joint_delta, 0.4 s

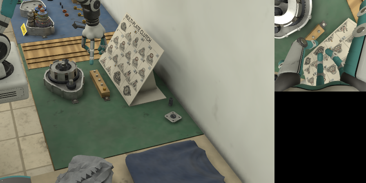R joints -29 29 109 -1 36 38, 529 251 957, 10 4 -99, 98 -15 9, 30, tips 0 -23 147, 113 -36 129, 14 19 146, -14 19 147, -113 -37 129. Torso joints 724. Base. Camera 62 -1268 1859, 34 74 -58, 92 -38 6

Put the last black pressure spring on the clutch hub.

R610470572516401197501t500500500i500500500m500500500r500500500l500500500 B500500500
